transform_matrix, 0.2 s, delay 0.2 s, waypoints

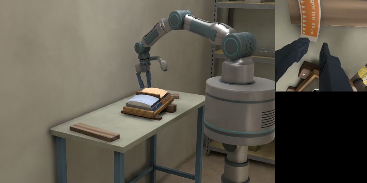R 726 -31 91, -13 -9 -99, -82 -55 16, 28. Camera -1168 1606 704, 75 -61 -25, -63 -77 1
matrix: 0.555 -0.821 -0.132 0.726 -0.832 -0.547 -0.091 -0.031 0.002 0.161 -0.987 0.091; gripper: 0.028

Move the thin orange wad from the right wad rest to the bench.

matrix: 0.552 -0.824 -0.127 0.727 -0.833 -0.545 -0.094 -0.032 0.008 0.158 -0.987 0.078; gripper: 0.068
